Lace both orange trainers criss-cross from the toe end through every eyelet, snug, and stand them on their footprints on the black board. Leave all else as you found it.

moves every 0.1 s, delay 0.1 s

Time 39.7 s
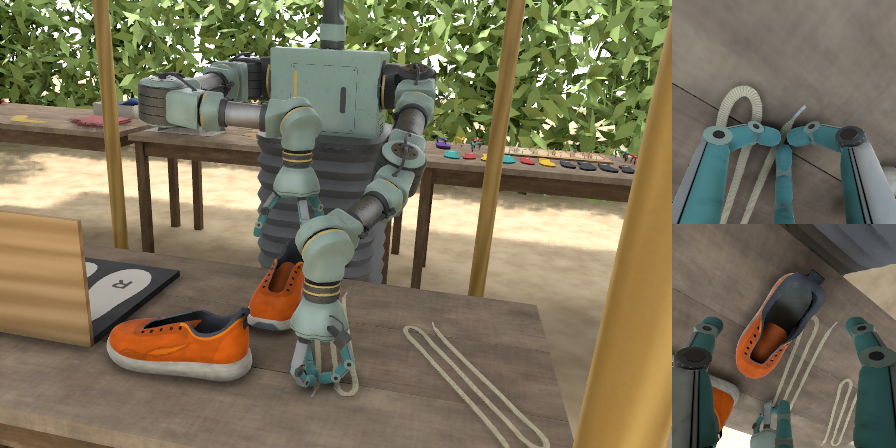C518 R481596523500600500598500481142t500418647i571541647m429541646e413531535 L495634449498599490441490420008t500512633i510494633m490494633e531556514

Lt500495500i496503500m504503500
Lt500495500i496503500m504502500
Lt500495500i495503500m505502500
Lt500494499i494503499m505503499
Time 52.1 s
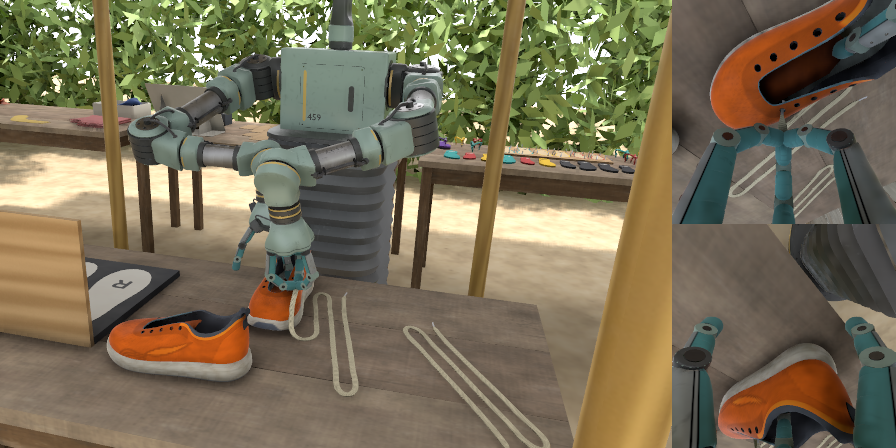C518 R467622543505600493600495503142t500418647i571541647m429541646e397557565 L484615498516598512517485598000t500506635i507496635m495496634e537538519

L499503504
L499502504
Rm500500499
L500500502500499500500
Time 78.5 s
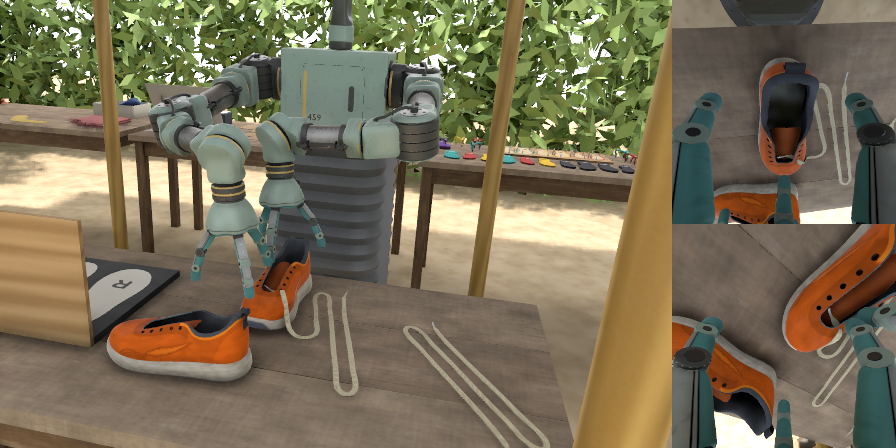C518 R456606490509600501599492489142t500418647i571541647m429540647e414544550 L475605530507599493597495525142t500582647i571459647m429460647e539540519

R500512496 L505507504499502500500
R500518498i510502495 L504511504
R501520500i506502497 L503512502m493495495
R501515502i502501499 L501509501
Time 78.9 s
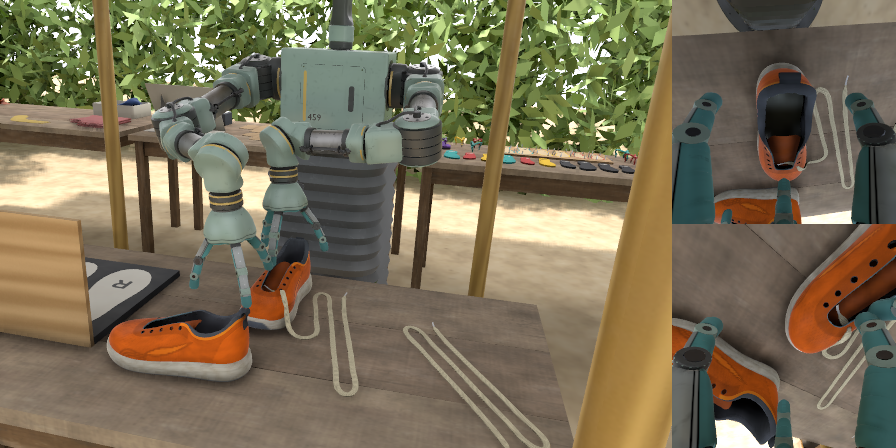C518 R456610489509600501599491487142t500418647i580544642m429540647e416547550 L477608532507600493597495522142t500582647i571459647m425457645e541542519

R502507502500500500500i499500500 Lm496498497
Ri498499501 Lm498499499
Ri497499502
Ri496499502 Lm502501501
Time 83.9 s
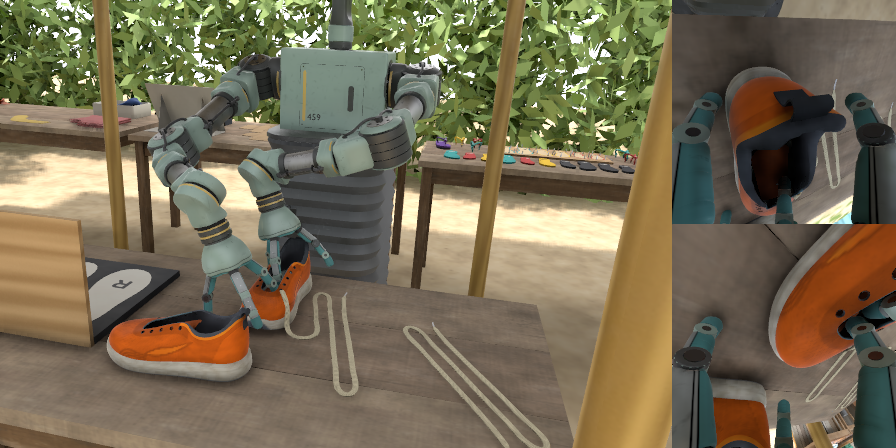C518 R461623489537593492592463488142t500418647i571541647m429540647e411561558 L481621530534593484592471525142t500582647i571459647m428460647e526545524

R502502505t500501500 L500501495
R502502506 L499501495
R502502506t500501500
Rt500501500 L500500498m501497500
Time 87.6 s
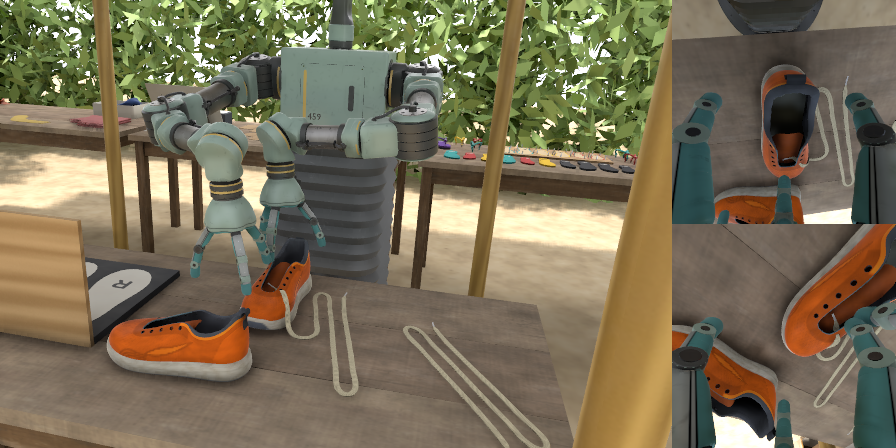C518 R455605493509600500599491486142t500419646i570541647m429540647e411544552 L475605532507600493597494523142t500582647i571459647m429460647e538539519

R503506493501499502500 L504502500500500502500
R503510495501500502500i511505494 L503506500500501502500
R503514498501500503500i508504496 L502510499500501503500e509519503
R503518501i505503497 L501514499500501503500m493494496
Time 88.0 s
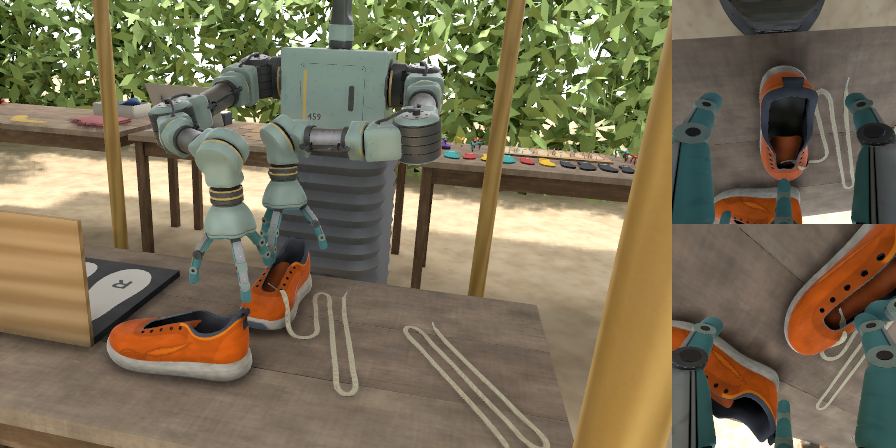C518 R455608490508600502599493487142t500418646i578544643m429540647e415545550 L476607533506600494597496523142t500582647i571459647m426457644e540541519

R503517502500500503500i503502498 L501514498500500503500
R503512502i501501499 L501510498m495495498
Ri501501500 L500504498500500502500m496497498
Ri501500500
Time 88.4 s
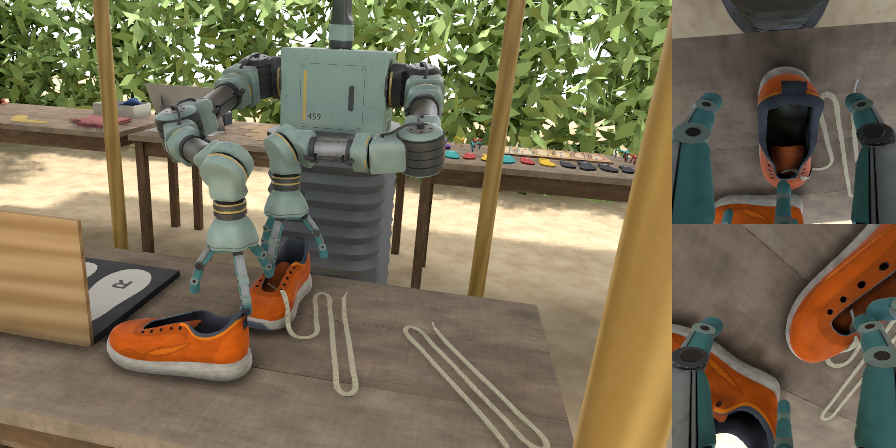C518 R456613490505600502599495487142t500418646i577544644m429540647e418547550 L477612532503600495597498522142t500582647i571459647m425455644e543547520

Ri500500501 Lm497499499
Ri500499500 Lm498499499
Ri499499500 L501499501m499500499
R500502502 L501502501m499501500
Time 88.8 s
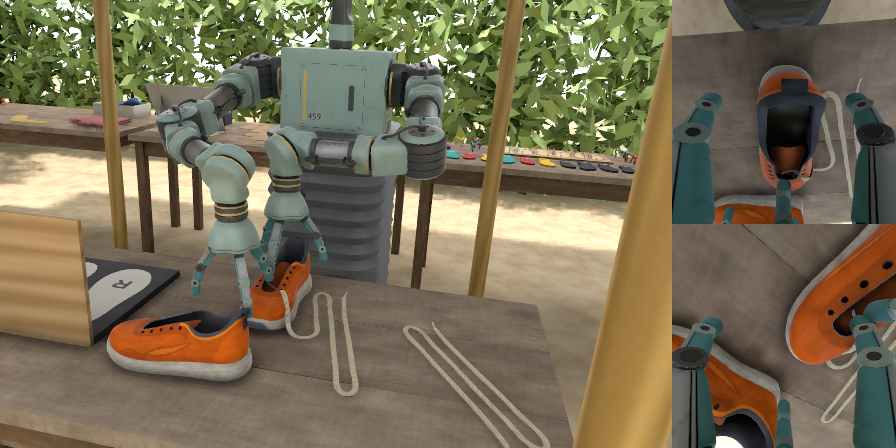C518 R456614490505600502599496487142t500419646i574543646m429540647e418548550 L476612532502600495597499522142t500582647i571459647m425455645e544548520

R500505502i498499500 L501505501m502503501
R500508502i497499501 L500508501m504503502
R500508501 L500508501m504503502
R501506501 L500507501
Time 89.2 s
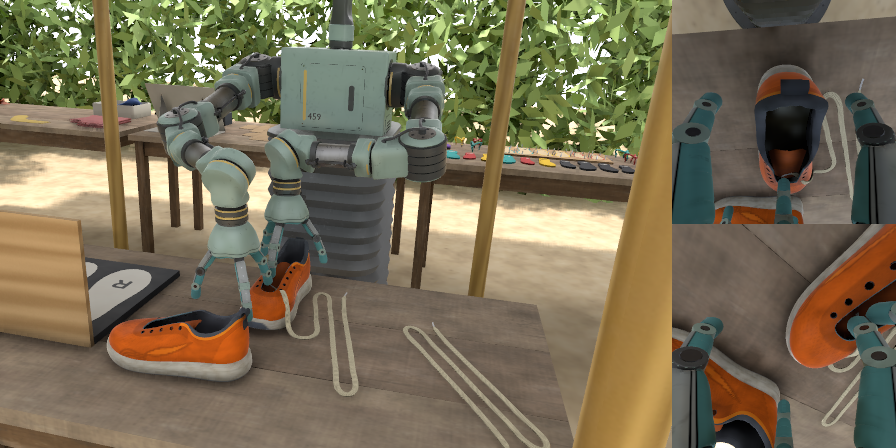C518 R456616490504600502599496487142t500419646i572542646m429540647e419549550 L476614532502600494597499522142t500582647i571459647m427458646e544549521

R500504501 L500504501
R501503501 L500503501
R500502502 L500502501
R501501502
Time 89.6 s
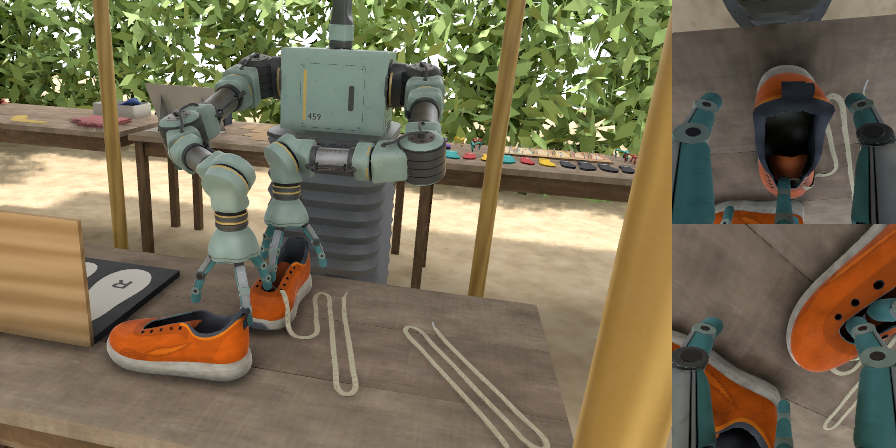C518 R456618490504600502599496487142t500419646i571541646m429540647e419550550 L476616532502600494598499522142t500582647i571459647m429459646e544551521

L501500501
hold
R500499501
hold
Ri500499501 L500499501
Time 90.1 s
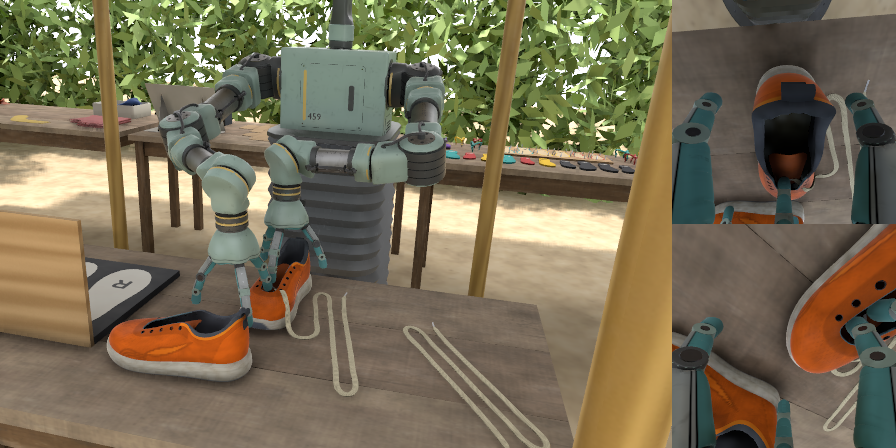C518 R456619490504600502599496487142t500419646i571542646m429540647e419551550 L476617532502600494598500522142t500582647i571459647m429459647e544552521

hold
Ri499499501
hold
R500498502i499499500
hold
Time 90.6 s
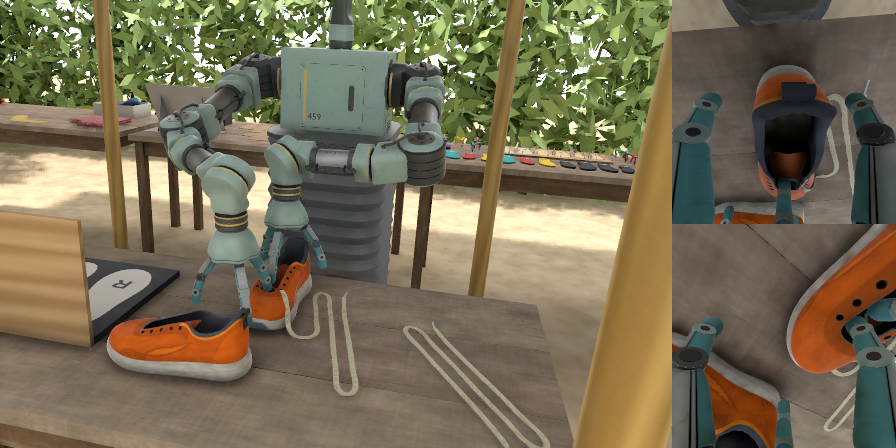C518 R456619490505600502599496487142t500419646i571541647m429540647e419551550 L476617532502600494598500522142t500582647i571459647m429459647e544552522

hold
R500499502
hold
hold
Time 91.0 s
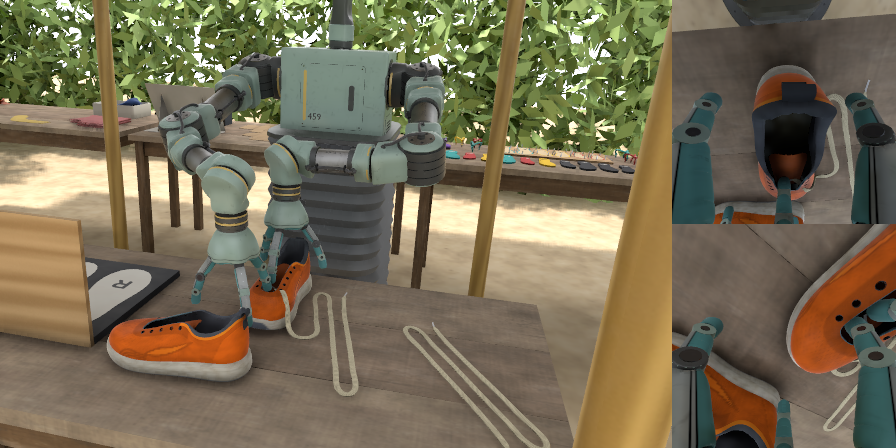C518 R456619490505600502599496487142t500419646i571541647m429540647e419551550 L476617532502600494598500522142t500582647i571459647m429459647e544552522

R500498503 L500499501
R500498504 L500499500
R500498505 L499500500
R500498505 L499500499
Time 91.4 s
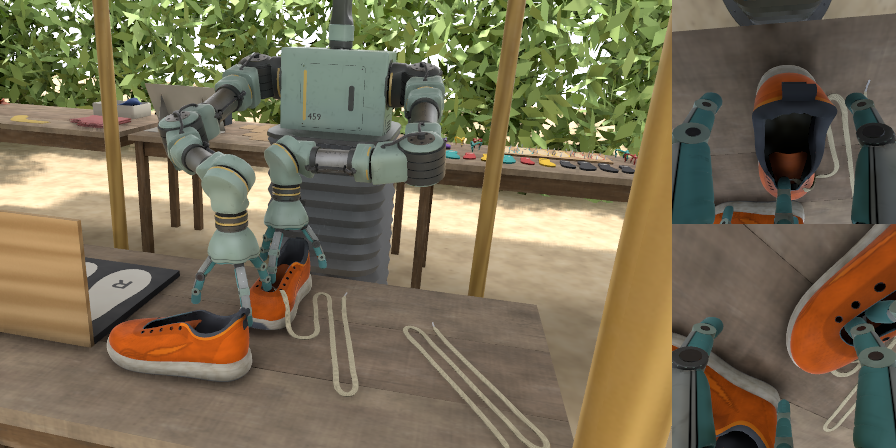C518 R456619491505600502599496487142t500419646i570541647m429540647e419551551 L476617532502600494598500522142t500582647i571459647m429459647e544552522

R501498506 L498501498
R502498507 L499501496
R502499506501499500500i502500499 L499501497499500500500
R502499504503499499500 L500501498497500501500
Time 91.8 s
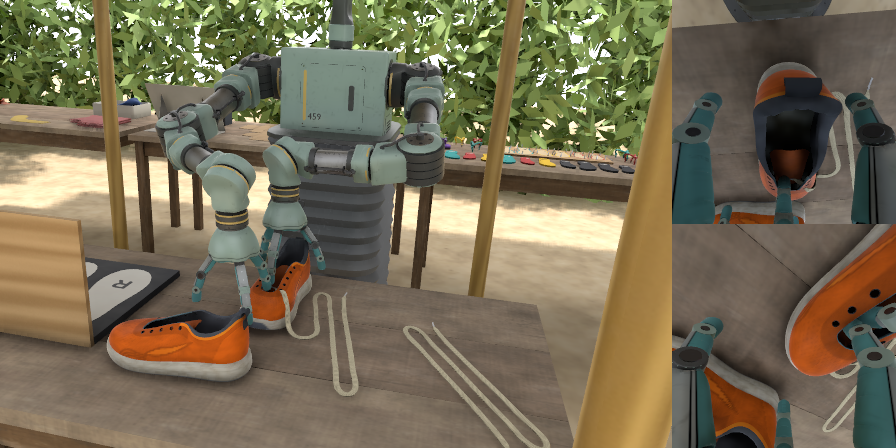C518 R456619492504600502599496487142t500419646i567540648m429540647e417551551 L475618531502600494598500522142t500582647i571459647m430460647e543552522

R501502502506499498500i507501498 L501503500494500501500
R501503501509500498500i509502497 L501505500492500502500m497498498
R501504501510500497500i510502496 L502506500491500502500m496497498
R501502501509499497500t500499500i511503496 L501504500491500503500m495497498
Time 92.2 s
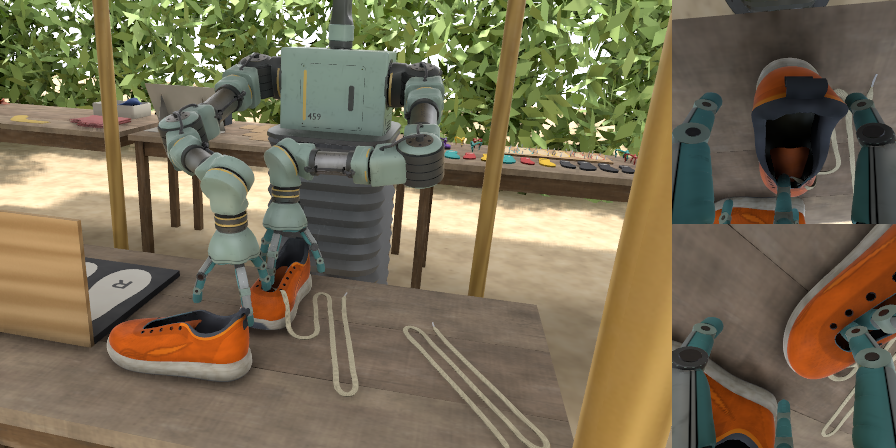C518 R456620492506600507599495487142t500419646i565539649m429540647e420551550 L475619530500599489598502522142t500582647i571459647m432461648e543553522

R501500502508499497500i512503495 L501502500492500502500m494497498
R502498503507499498500i513504495 L501500500493500502500
R502496503i514504494 L500498500m493497497
R502495503503499499500 L501497500497500501500
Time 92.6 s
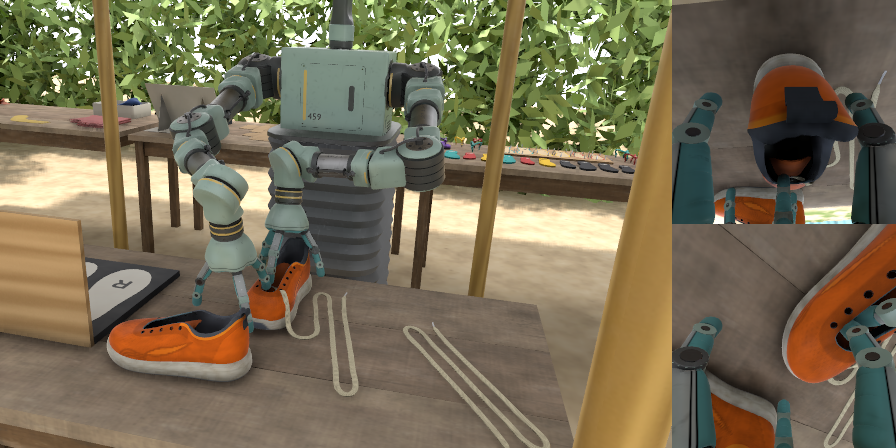C518 R456621492509598517599494486142t500418646i566539648m429540647e426551548 L475620530497598479597507521142t500582647i571459647m432460648e544554522

R501493503502499499500i515504493 L500496499m492495496
R501493503i516505493 L500495499498500500500m492495496
R501491503 L500492499m491495496
R501489504i517505492 L500490499m491495495
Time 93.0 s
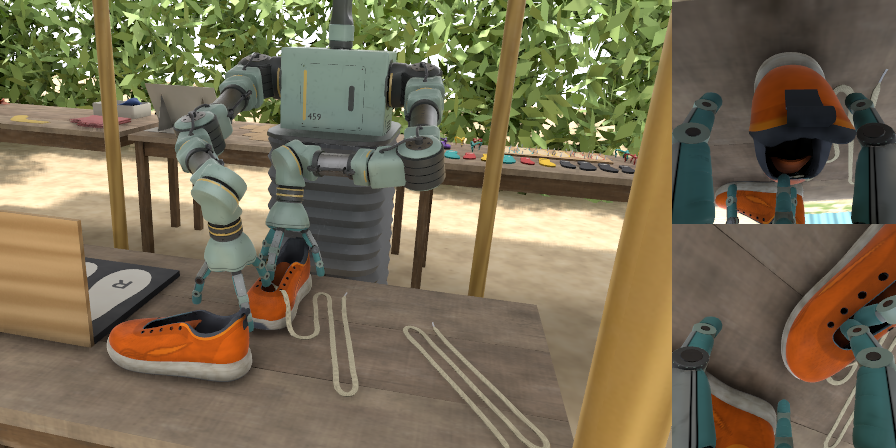C518 R456620492509598519599493486142t500418646i567539648m429540647e428550547 L475619530496597477597509521142t500582647i571459647m432460648e544554522

R501486504501499499500i517505492 L500488499m490495495e500496498
R501485504 L499487499m490494495
R501484505i518505491 L499486500m489494494
R501482505 L499484500m488494494
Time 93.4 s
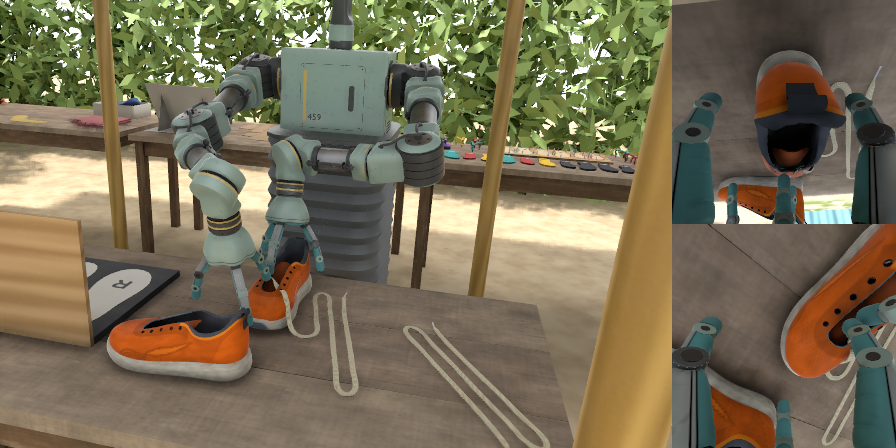C518 R456616493509598520599493486142t500418646i568540648m429540647e427548547 L475616531496597476597509520142t500582647i571459647m432461648e543552522

R500480506i518506490 L499482500m488493494
R500480506i519506490 L499482500
R501485505 L499486499m488493494
Ri520506490
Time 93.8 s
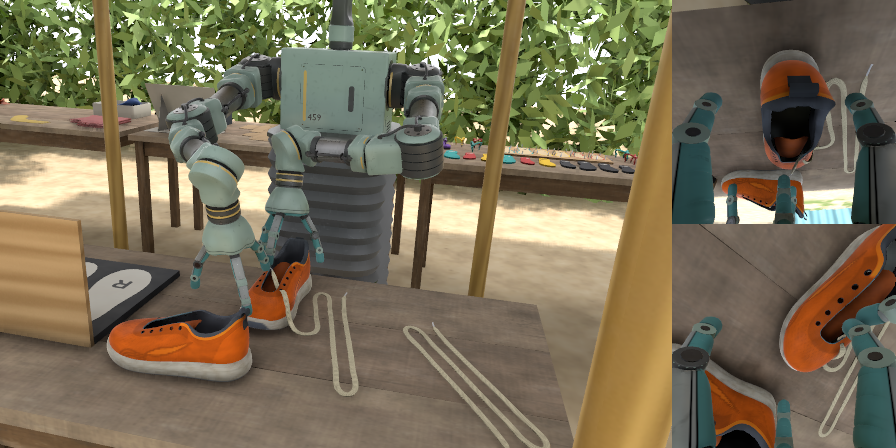C518 R455611493509598520599493486142t500418646i568540647m429540647e424546547 L475611531496597476597509520142t500582647i571459647m431460647e542547520

Ri521506490 Lm487493494
R502497503i521506489 Lm487493493
Ri521506489 Lm487492493
R502496504i521506488 L499498498m486492492
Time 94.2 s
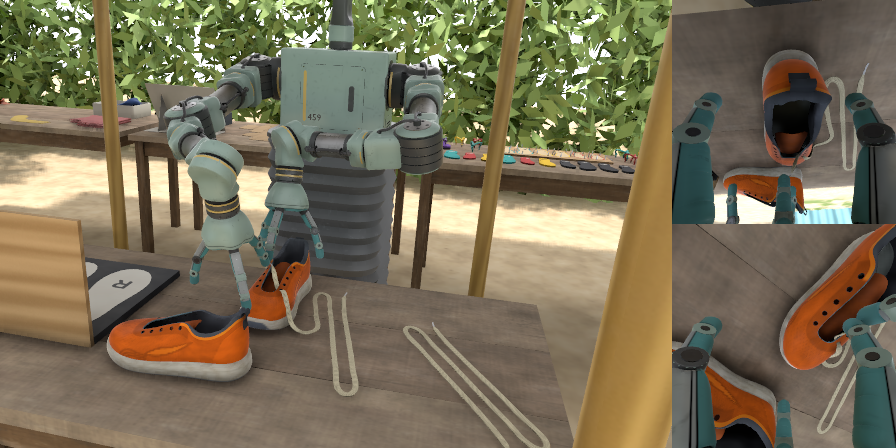C518 R455610493509598520599493486142t500418646i569540648m429540647e423545547 L475609532496597476597509520142t500582647i571459647m431460648e541546520

R497491506i522506488 L495492499
R492484508i522507488 L490486501m486492492
R488479509 L486480502
R486477511501499499500i523507487 L483479504
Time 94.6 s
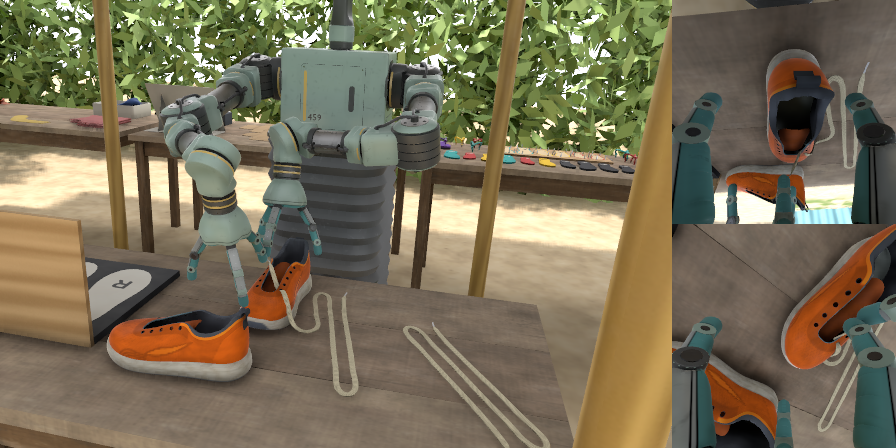C518 R453607494509598520599493485142t500418646i569540647m429540647e421544548 L473606532496597476597509520142t500582647i571459647m431460647e540544520

R483480514501500499500 L482481506501501500500m485492492
R480483518501501499500 L481485510501502500500m485491491
R478486521501502500500 L480488512501503500500m485491491e480497504
R477486523501502500500i524507487 L479489513500503500500
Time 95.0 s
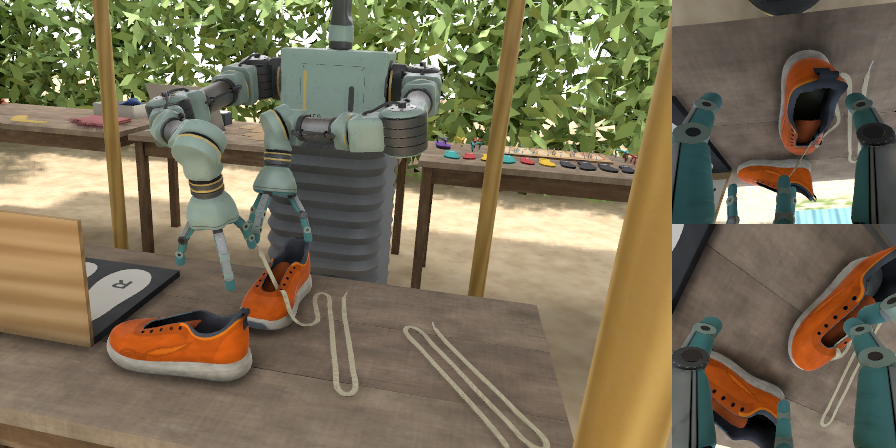C518 R446601498510598520598494484142t500418646i569540647m429540647e413541550 L467601536495597476598509519142t500582647i571459647m430460647e533538520

R477487523501502500500 L479489513500503501500
R477487523501502499500i524508486 L479489513500503501500m485491491
R476488525501502499500 L477489514501504501500
R473488526501503499500 L475490516501504500500
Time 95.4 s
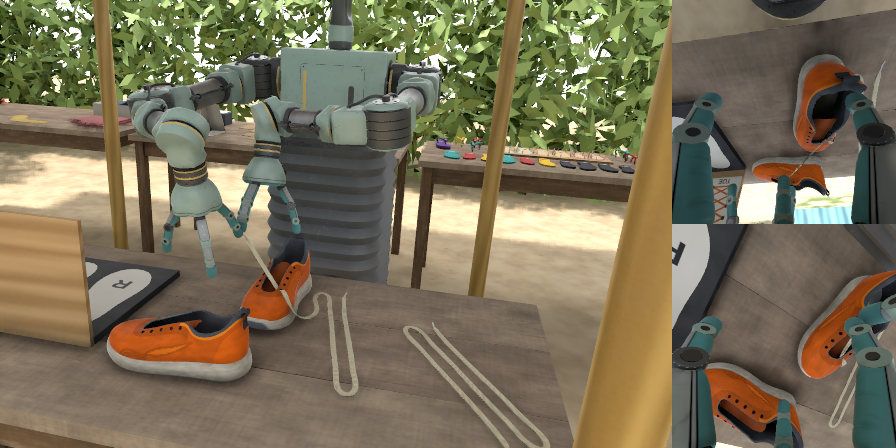C518 R438598504510598519598494479142t500418646i570541647m429540647e402539556 L460597542493597476598510515142t500582647i571459647m430460647e526536522

R472489528501503500500 L473491517501504500500e474501510
R471489528501503500500i524507485 L473491518501504500500m484490491
R471489528501503500500 L473491518501504501500
R471489528501503499500i525508485 L473490517500504501500m484490491
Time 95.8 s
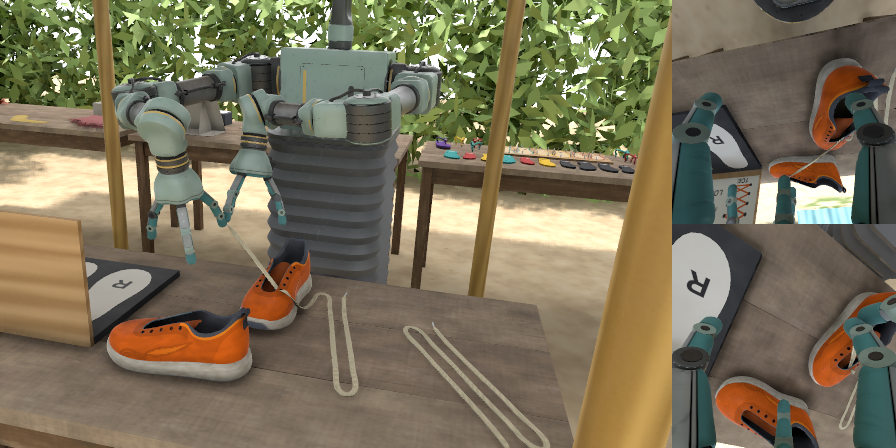C518 R427595513510598519597495474142t500418646i569540647m429540647e391536563 L451594549492597477599510510142t500582647i571459647m429460647e516534525

R471489528502503499500 L473490517500504501500
R472491528502502499500 L474493516500505501500
R476504525502502500500 L478506513501504500500m484490490
R482518521501502500500i525508486 L483520509501504500500e488527511
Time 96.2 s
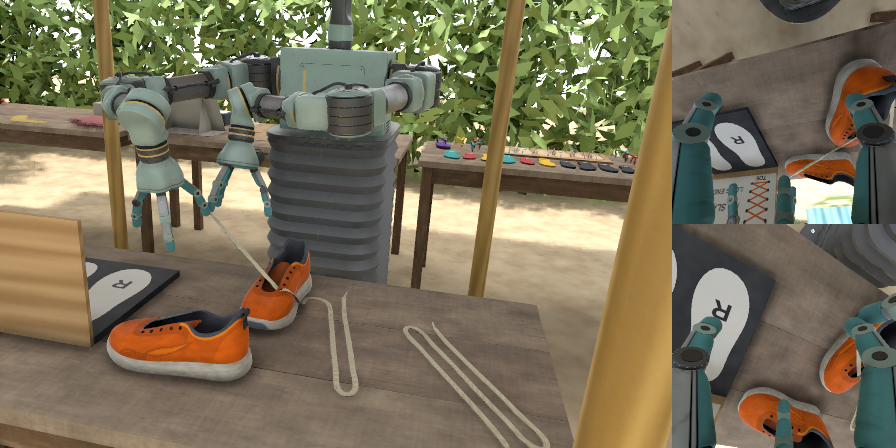C518 R416592521511598519595496470142t500418646i570540646m429540647e381534572 L442592556490597478599512504142t500582647i571459647m429460647e507532530

R487530518501502500500 L487532506501503500500m484490490e493539511
R489535515501502500500i525509485 L489537504501503500500e496542511
R494538512499501500500 L492541502503502499500
R498542509496500501500i526509485 L495544500505501498500
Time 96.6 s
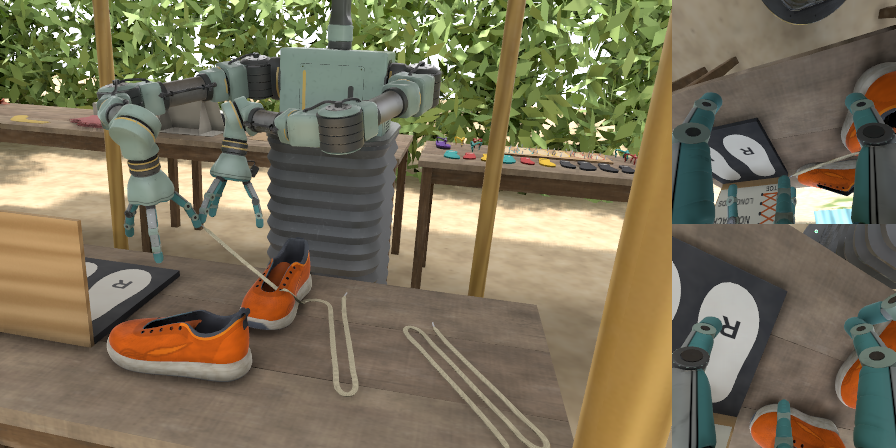C518 R410602526510598519594497466142t500418646i570540647m429540647e377539579 L437602560489597479599512501142t500582647i571459647m429460647e503541534

R501544507494499502500 L497546499507500497500m484489490
R503544506493498503500 L499546498508500496500
R504539506491498504500 L499541496510500494500m484488489
R504532504489498505500 L501534496511500493500
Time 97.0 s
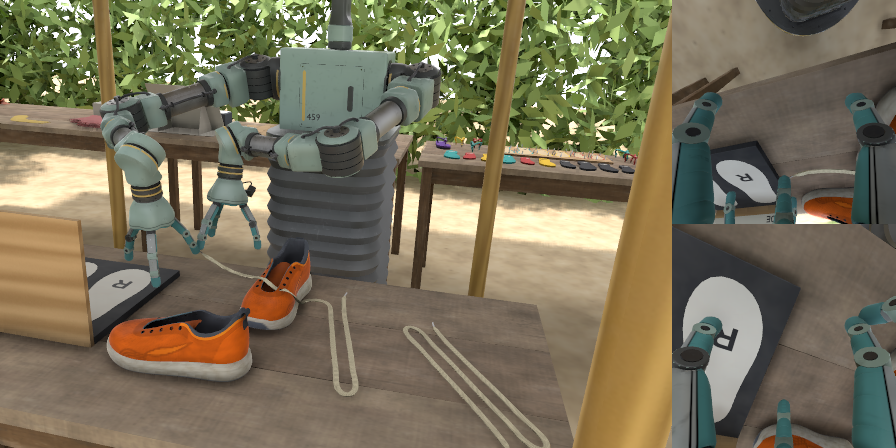C518 R409617527506599512594498465142t500418646i571541648m429540647e376548583 L436617561492599486600508501142t500582647i571459647m429460647e504553537

R501520499 L504521500509500495500
R497508493496499502500i525509483 L508510506
R493499488499499500500 L512502511
R492495487i518507486 L513497513e504503499
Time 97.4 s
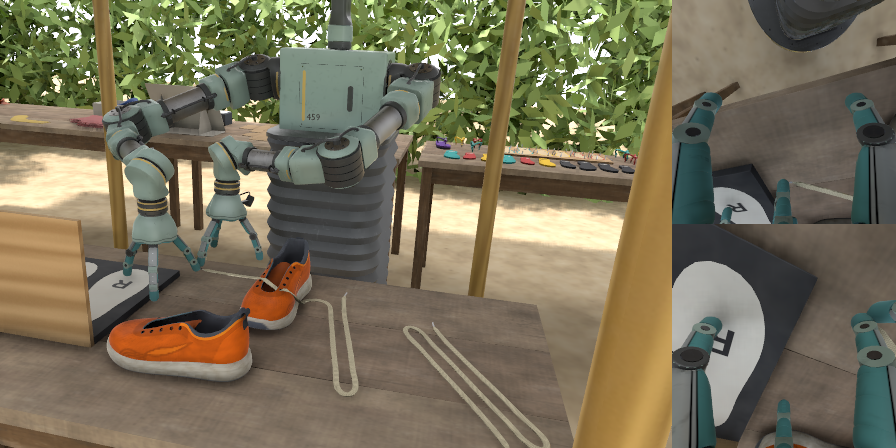C518 R407625525501600503594500466142t500418646i579543643m429540647e376554586 L438624563497600495600503501142t500582647i571459647m424455643e505559540

R494489490i512505491 L510491510m492496495
R496483494i505502496 L507485507m499501500
R499478497i489496508 L503480504m508507506
R500478499i481493512 L502479502m513509509
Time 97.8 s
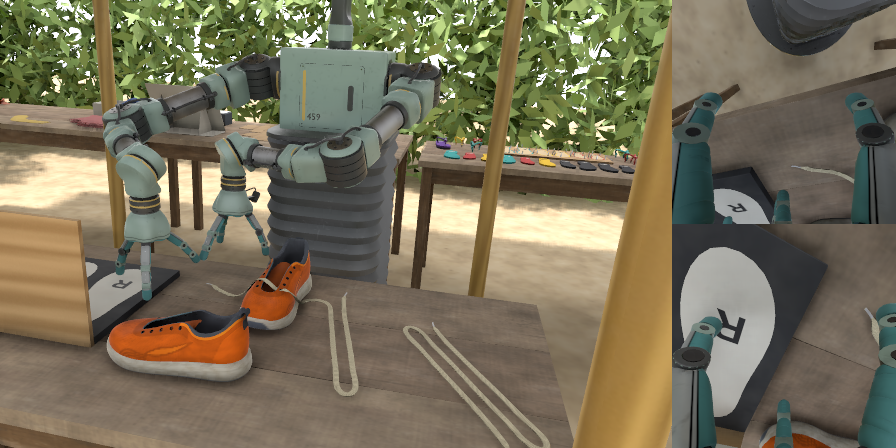C518 R405621522502600503594499466142t500417646i592549634m429540647e377552584 L441621566497600495600503501142t500582647i571459647m415450638e506559539

R501484500i482493511 L501484502m512508507
Ri488496506
Ri494498503
R501498501
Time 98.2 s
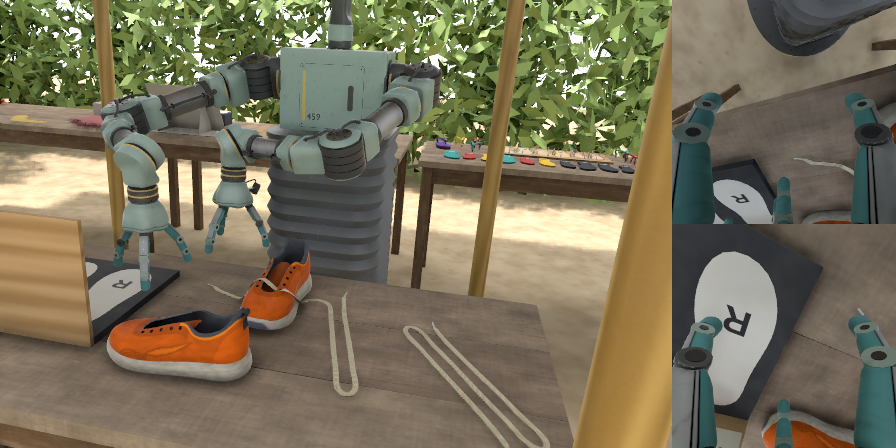C518 R405617521502600503594499467142t500418647i573542646m429540647e376549584 L441617566497600496600503501142t500582647i571459647m428458646e505554537

hold
hold
hold
L502499500
R502498501
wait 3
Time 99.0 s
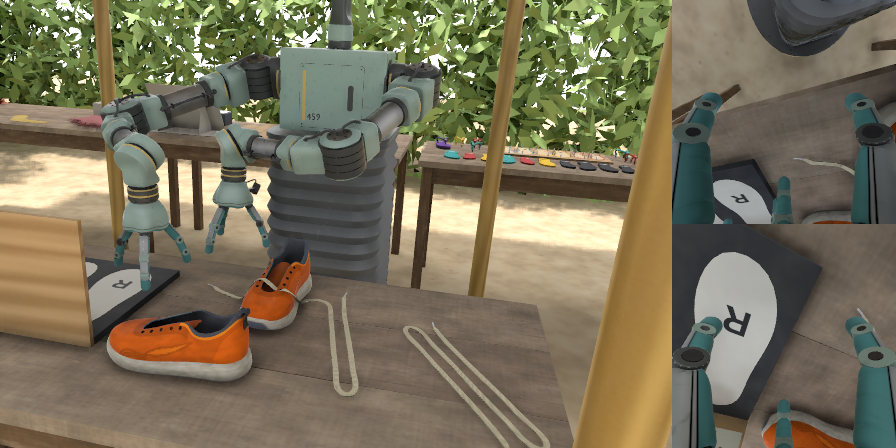C518 R405617521502600503594499467142t500418647i571541647m429540647e376549584 L441617566497600496600503501142t500582647i571459647m428459646e505554537

R501481500t500504500i496498500m503498500 L502481501t500496500i496502500m505503501
R501467500t500512500i490494500m510494500 L503464500t500488500i489506500m512507501
R501466501t500512500i490494500m510495500 L512447494500501500500m511506500e506461483
R502480503500499500500t500510499i491495499m509495499 L524443487t500491499i491505499m509505499e517458478
R502493503500498500500t500507500i491495500m509495500 L534443480501502499500t500494499i491505499m509505499
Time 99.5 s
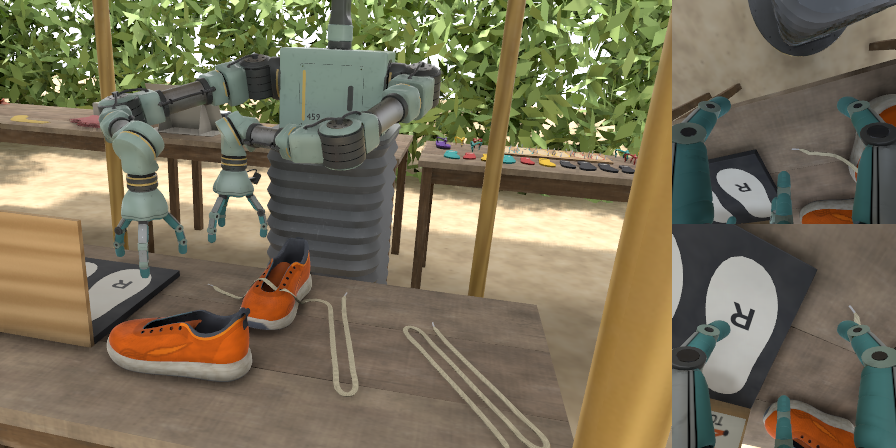C518 R405609521502600503594499467127t500428647i562536647m438535647e375545583 L442608565497600496600503501126t500571647i562464647m439465647e505547534

R503497502500498500500t500505500i490494500m510495500 L539446477501502499500t500495500i490506500m510506500
R503498503500497500500t500505500i490494500m510494500 L541452476501502499500t500494500i489506500m511506500
R503498504500497500500t500506500i490494500m510494500 L542458476501502499500t500493500i489506500m511506500e541467480
R502497505500496500500t500508500i490494500m510494500 L545466475t500492500i490506500m511506500e546477482
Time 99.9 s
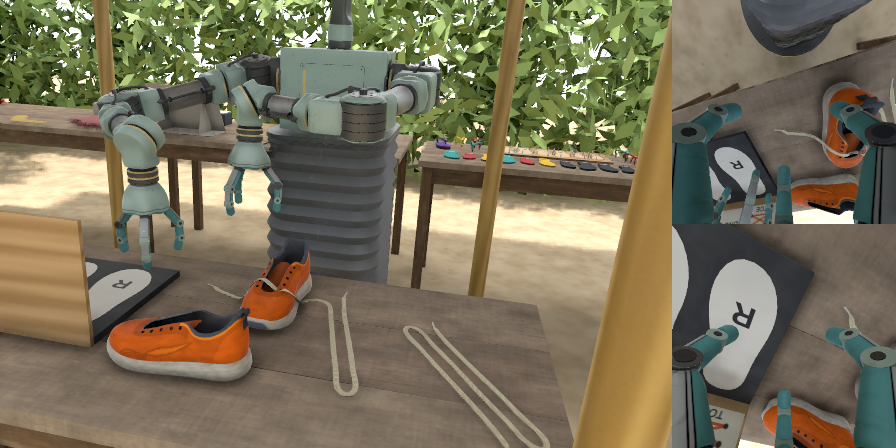C518 R406608522502600503595499469104t500436647i551529647m449529647e374544584 L453590557498600496600502499104t500564647i551471647m450471646e516532525

R503497505500496500500t500508500i490494499m510494499 L546474473501502499500t500492500i490506498m511506497e550485484
R503496505500495500500t500509500i490494495m510494495 L548485472t500492500i490506494m510506493e551495487
R504497506499495500500t500509500i490494491m510494491 L547495472501502499500t500491500i490506491m511507488
R503497506499494500500t500509500i489494487m511494487 L545507474t500491500i489507488m510506489
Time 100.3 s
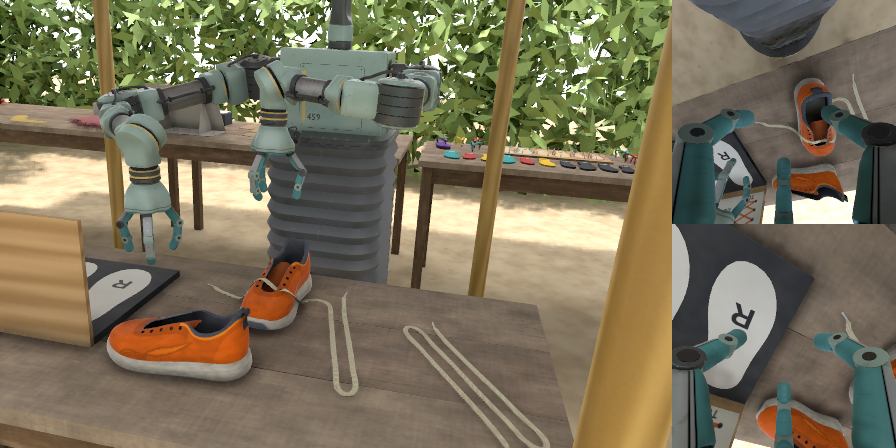C518 R406607523502600503596499473078t500446647i538522645m462522645e374544584 L468580548498600497600502497076t500554647i537478644m464479643e532525519

R503497507499494500500t500511495i490494491m510494491 L542515476t500488495i490506492m510506493
R503496507500494500500t500512491i490495495m509495495 L538521478500501499500t500488491i490506496m509505498
R504497507500494500500t500511488i491495498m509495498 L535524480t500488488i491505498m510506499e541530501
R505497507500493500500t500512490i489494499m511494499 L531527482500502499500t500488491i489506500m510506500
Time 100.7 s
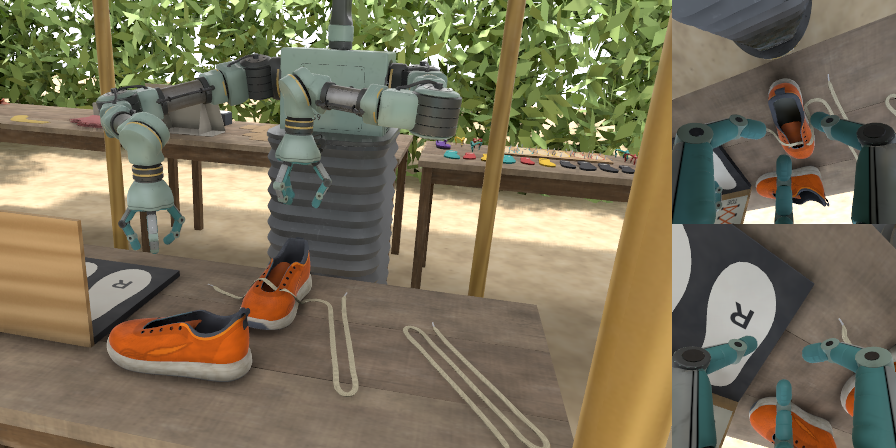C518 R407607525502600502598499480049t500461642i525514633m475514633e373544586 L482584539499600498600501496047t500539642i524486633m477487633e549529517

R504497507500493500500t500509495i491495500m510495500 L528529484t500491495i495503500m505503500
R504496508500493500500t500507498i496497500m504497500 L525529486t500493498i495503500m504502500
R504496508500493500500t500505500i497498500m503498500 L523529487500501500500t500495499i497502499
R504496509499492500500t500505500 L521527489t500495500
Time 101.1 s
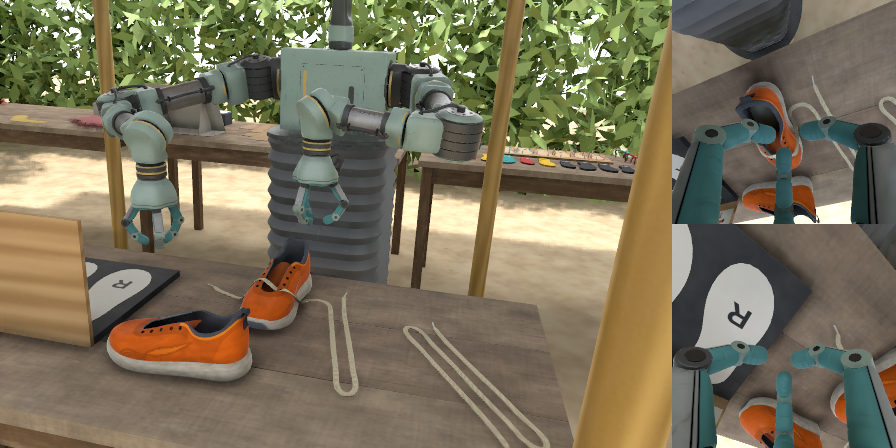C518 R408606527502600502599499488025t500473633i515509633m485509633e372544587 L492594533500600499600500494025t500527633i516491633m485491633e560540518

R505496509499492500500t500506500 L519527490501501500500t500493500m501501500
R505496509499492500500t500507500 L517525491t500494500
R505497509500492500500t500506500 L516525492500501500500t500494500e516526511
R505497509500491501500t500502500 L514523493t500499499i498501499m502501499e514524511
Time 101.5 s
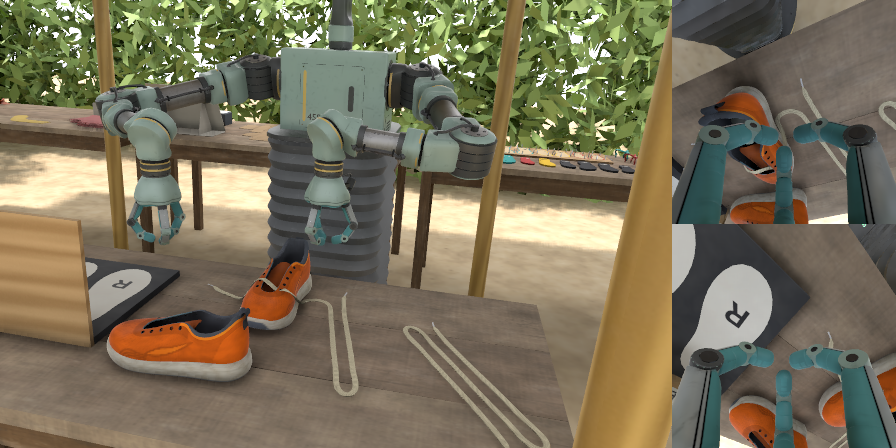C518 R409605530501600502600499497018t500480633i513508633m487508633e371544589 L498603529500600500600500493017t500519633i514492632m487492633e568548521

R505496509500491501500t500501499i497498498m503498498 L513522494500501500500t500498498i495503498m505502497e512523511
R505496510499490500500t500502500i499500500m501500500 L512520494t500499500i499500500m501501499
R505496510500490500500t500502499i498499498m503499498 L511519495t500497499i498501498m503502498
R505496511500490500500t500501501i501501501m499501501 L510517495t500499501i502499501m497499501
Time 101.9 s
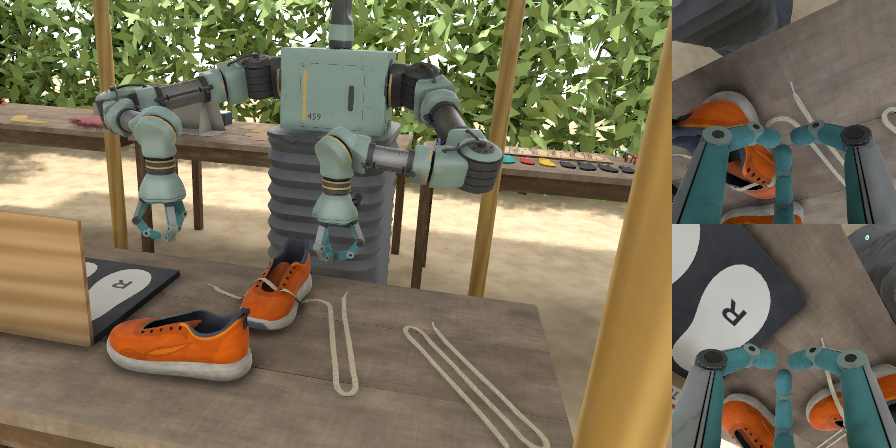C518 R411605532501600501600499508013t500484632i512507632m488507632e371543590 L502611526500600500600500492011t500516632i511494631m490494631e573556524

R506496510500490500500 L508515496500501500500
R506496510499490500500 L508513496i502499502
R506496510499490500500 L507511497m499499501
R505495511499489500500 L506510498
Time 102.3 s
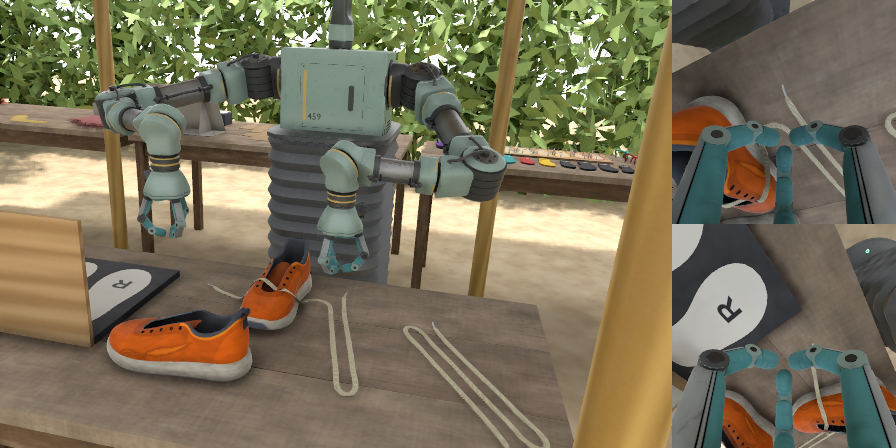C518 R412604536501600501598499520014t500484633i512507633m488507633e370543591 L505617524500600500600500491013t500515632i512493632m487493632e575560527

R505495512500489500500 L505508499
R506495512500489500500 L504506499
R506495512500489500500 L503505499
R506495511499488501500
